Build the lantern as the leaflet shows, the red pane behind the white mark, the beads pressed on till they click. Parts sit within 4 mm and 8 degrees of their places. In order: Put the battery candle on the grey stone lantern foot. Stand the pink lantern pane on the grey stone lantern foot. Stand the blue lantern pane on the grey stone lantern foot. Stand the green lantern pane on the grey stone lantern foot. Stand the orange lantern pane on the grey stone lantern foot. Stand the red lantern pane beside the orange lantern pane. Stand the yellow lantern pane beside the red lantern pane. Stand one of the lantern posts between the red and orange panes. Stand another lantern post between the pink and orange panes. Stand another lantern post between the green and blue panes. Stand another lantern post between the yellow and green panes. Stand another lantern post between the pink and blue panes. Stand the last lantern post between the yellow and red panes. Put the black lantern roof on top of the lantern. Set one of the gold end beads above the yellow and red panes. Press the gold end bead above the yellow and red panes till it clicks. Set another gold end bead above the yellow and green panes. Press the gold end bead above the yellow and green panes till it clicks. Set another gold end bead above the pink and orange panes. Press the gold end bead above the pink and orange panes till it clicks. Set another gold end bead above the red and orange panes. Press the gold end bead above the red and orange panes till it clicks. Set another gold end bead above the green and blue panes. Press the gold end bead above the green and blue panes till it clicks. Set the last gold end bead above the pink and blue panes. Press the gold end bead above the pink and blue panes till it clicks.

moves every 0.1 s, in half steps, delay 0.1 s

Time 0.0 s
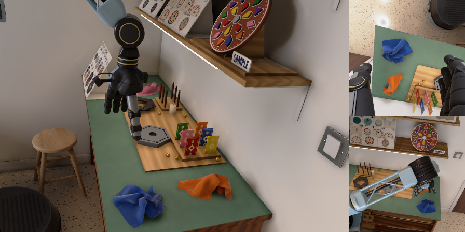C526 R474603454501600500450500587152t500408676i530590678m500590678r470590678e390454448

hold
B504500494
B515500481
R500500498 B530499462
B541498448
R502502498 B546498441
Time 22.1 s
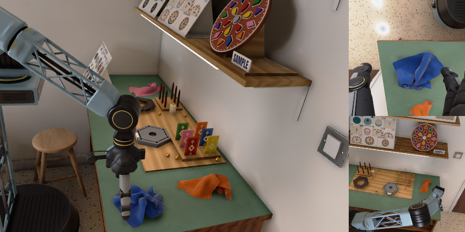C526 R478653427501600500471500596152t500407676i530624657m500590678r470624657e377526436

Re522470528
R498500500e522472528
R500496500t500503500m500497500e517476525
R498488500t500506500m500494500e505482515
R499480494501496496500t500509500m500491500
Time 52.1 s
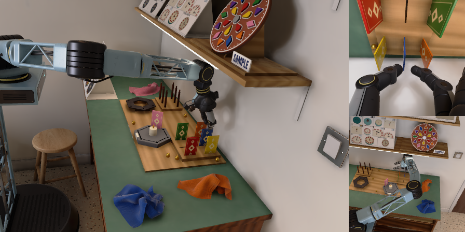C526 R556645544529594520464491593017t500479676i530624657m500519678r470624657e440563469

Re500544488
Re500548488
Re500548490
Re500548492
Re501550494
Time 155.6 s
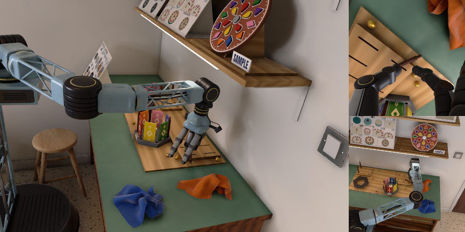C526 R539662514493600504436499423023t500476676i530622659m500522678r470624657e438593464

R501502484511554516500
R500502482515554515500
R501500484519552514500
R499502484521552514500
R499506484525550513500
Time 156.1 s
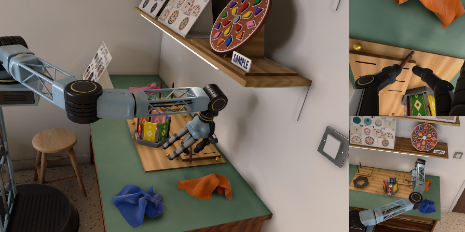C526 R539662510486597520410496457023t500476676i530622659m500522678r470624657e438597463

R499504484529548513500
R497506484529544511500
R498508488528536507500
R498508492523524503500
R499506494519514502500
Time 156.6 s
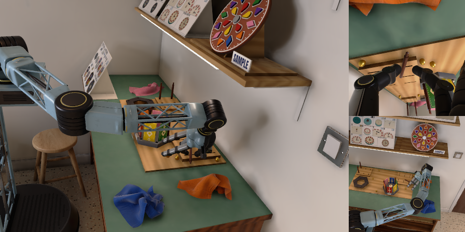C526 R539664507490588547401491494023t500476676i530622659m500522678r470624657e432606457

R500504498511506502500
hold
hold
hold
R498508500
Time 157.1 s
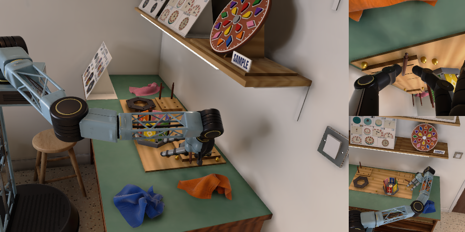C526 R539664507492583555400490500023t500476676i530622659m500522678r470624657e430610456

R498516500500498500500
R498524500
R500526500500498500500
R500526502e499518506
R500522502e499518506
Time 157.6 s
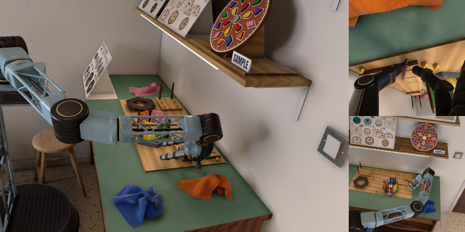C526 R539670507491583555400490499023t500476676i530622659m500522678r470624657e430613457

R500516502
R500510500
R500506500
hold
Rt500502500i500502498m500498500
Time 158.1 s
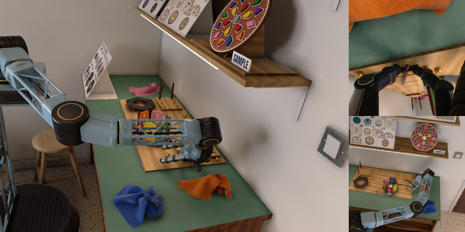C526 R539673507491583555400490499023t500476676i530622659m500522678r470624657e430615457

Rt500506500m500495500
Rm500495500
Rt500506500i500503497m500495500
Rt500506500m500495500
Rt500506500m500495500
Rt500503500m500498500
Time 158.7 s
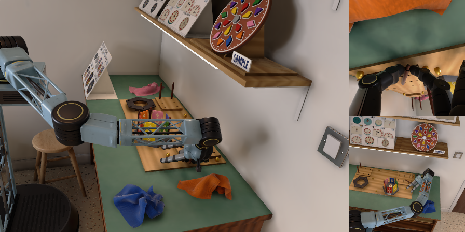C526 R539673507491583555400490499009t500483676i530621661m500516678r470624657e430614457

Rt500506497i500503497m500490496r500498502
Rt500512494i500499501m500480490r500494505
Rt500516491i500495504m500473486r500493506
Rt500516492i500493505m500475487r500492506
Rt500516493i500492506m500475488r500492506
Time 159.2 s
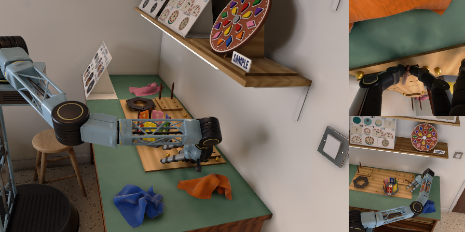C526 R539673507491583555400490499005t500485675i530617664m500514677r470618662e430614457

Ri500492505r500492506
Ri500492505r500492505
Ri500493504r500492505
Ri500493504r500492505
R500496500i500493504r500492505
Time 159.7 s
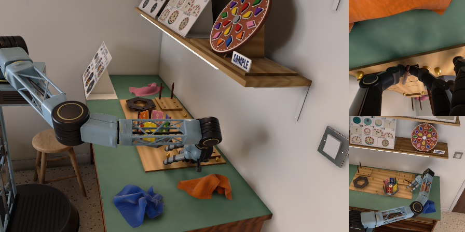C526 R539673507491583555400490499005t500485675i530605671m500514677r470607670e430614457

R500488500i500494503r500492504
R500478500
R498470500i500497501r500496502
R498470500i500497501r500496501
R500476500
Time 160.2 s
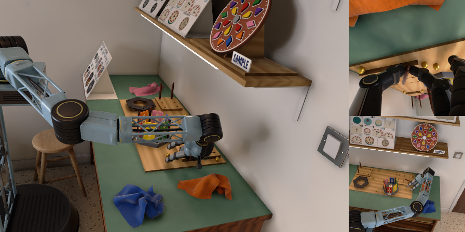C526 R539668507491583555400490499005t500485675i530597675m500514677r470597675e430613457

R500486500i500498501r500498501
hold
hold
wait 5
R496496501496496499500
R492490500489494498500
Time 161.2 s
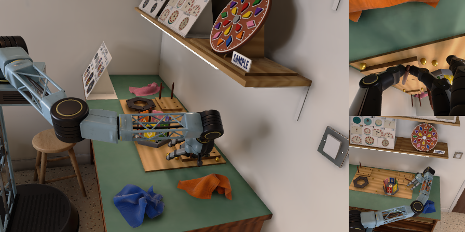C526 R539666507491583554400490498005t500485675i530595676m500514677r470595676e430611456

R484478499477486497500
R477472498469478496500
R472466504462470495500
R471470506460464494500
R469472508460460492500
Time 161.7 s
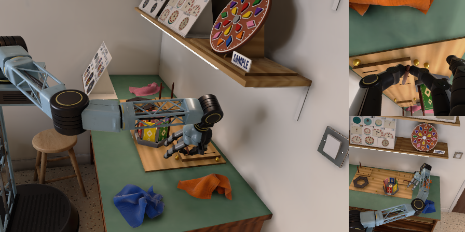C526 R534661506487593535401492486005t500485675i530595676m500514677r470595676e430601455

R469476510463458489500e502450498
R468478513465458489500e499454496
R468480515467456486500e494456491
R467480517468456484500
R465480517470456484500
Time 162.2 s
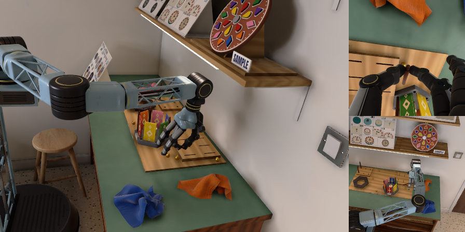C526 R526655509493600496414492450005t500485675i530595676m500514677r470595676e430586453

R463482518472456481500
R463480520476456480500
R463480520477456478500e468466472
R463482518479454476500e463472469
R461484518480454473500e458476466
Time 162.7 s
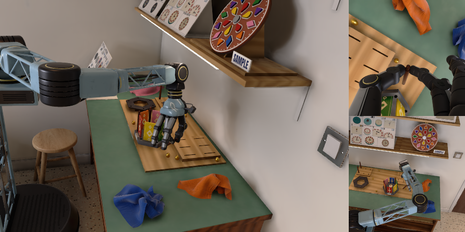C526 R518650512514596476434491425005t500485675i530595676m500514677r470595676e425577449

R461480518484454473500
R461484520486456472500
R463486520488454472500
R464486524492454469500e438500455
R464486524494454469500e431512451
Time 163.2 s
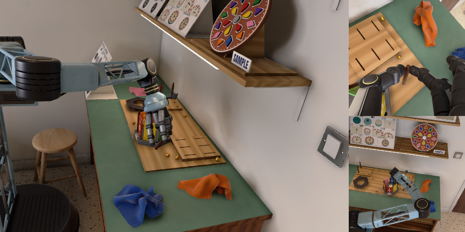C526 R509646517547584475467490406005t500485675i530595676m500514677r470595676e413570439

R467490527496454468500e427520449
R472490532498452468500e423526450
R475492540502454469500e425542454
R478496543502454471500e431552459
R483502546503460475500
